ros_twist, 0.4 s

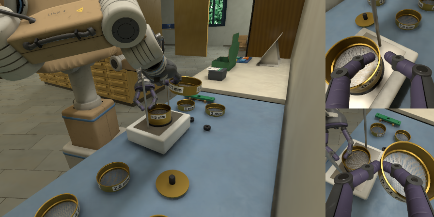R 449 -94 282, -4 82 -58, 99 10 9, 0, tips 0 -6 145, 0 7 146. L 317 -9 139, 35 -77 -53, -92 -38 -6, 13, tips 0 15 146, 0 -15 146. Base. Camera 617 -617 461, -31 84 -44, 95 32 -6

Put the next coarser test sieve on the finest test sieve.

right_twist: {linear: {x: -0.164, y: 0.110, z: 0.118}, angular: {x: -0.01, y: 0.02, z: 0.14}}
right_gripper: {position: 0.000}
right_thumb: {thumb_x: 0.000, thumb_y: 0.000, thumb_z: 0.000}
right_index: {index_x: 0.000, index_y: 0.000, index_z: 0.000}
left_twist: {linear: {x: 0.016, y: 0.115, z: 0.058}, angular: {x: -0.02, y: 0.04, z: 0.26}}
left_gripper: {position: 0.017}
left_thumb: {thumb_x: 0.000, thumb_y: 0.005, thumb_z: 0.000}
left_index: {index_x: 0.000, index_y: -0.004, index_z: 0.000}
cmd_vel: {linear: {x: 0.000, y: 0.000}, angular: {z: 0.000}}
